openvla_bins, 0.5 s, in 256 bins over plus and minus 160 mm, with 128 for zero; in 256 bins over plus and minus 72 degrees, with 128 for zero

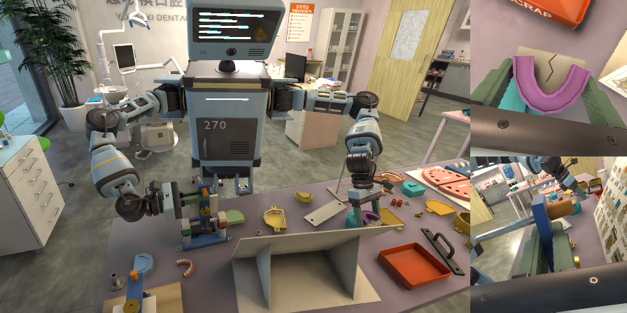R -94 116 720, 96 -13 26, 29 56 -77, 11. L 474 225 840, 19 98 7, -90 20 -39, 77. Base. Camera 678, 2 -88 -48

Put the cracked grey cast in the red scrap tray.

128 128 128 128 128 128 22 188 169 59 128 125 126 170 128 128 128
